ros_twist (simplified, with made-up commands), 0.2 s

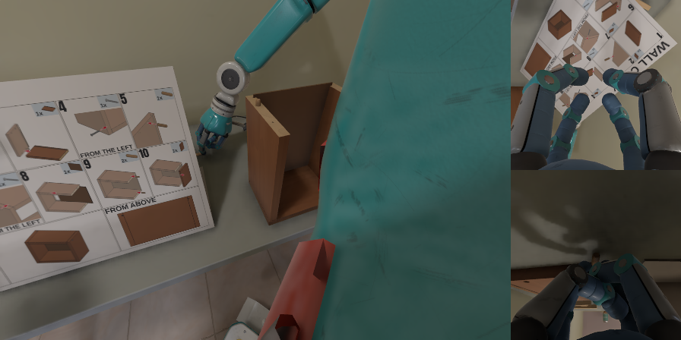R 455 -363 15, 30 35 -88, -14 93 33, 0, tips 0 24 83, -13 0 98, 0 13 123, -14 0 123. L 441 127 341, 38 -44 -82, 76 65 1, 23, tips 0 18 123, 18 0 123, 0 -18 123, -18 0 123. Base. Head -60 45. Camera 117 -70 354, 36 -61 -71, -86 -51 0

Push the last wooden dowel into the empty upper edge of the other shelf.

right_twist: {linear: {x: 0.006, y: 0.008, z: -0.024}, angular: {x: 0.00, y: 0.00, z: -0.10}}
right_gripper: {position: 0.001}
right_thumb: {thumb_x: 0.000, thumb_y: 0.000, thumb_z: 0.000}
right_index: {index_x: 0.000, index_y: 0.000, index_z: 0.000}
right_middle: {middle_x: 0.000, middle_y: 0.000, middle_z: 0.000}
right_ring: {ring_x: 0.000, ring_y: 0.000, ring_z: 0.000}
left_twist: {linear: {x: 0.000, y: 0.000, z: 0.000}, angular: {x: 0.00, y: 0.00, z: 0.00}}
left_gripper: {position: 0.023}
left_thumb: {thumb_x: 0.000, thumb_y: 0.000, thumb_z: 0.000}
left_index: {index_x: 0.000, index_y: 0.000, index_z: 0.000}
left_middle: {middle_x: 0.000, middle_y: 0.000, middle_z: 0.000}
left_ring: {ring_x: 0.000, ring_y: 0.000, ring_z: 0.000}
cmd_vel: {linear: {x: 0.000, y: 0.000}, angular: {z: 0.00}}
head: {pan: 0.00, tilt: 0.00}
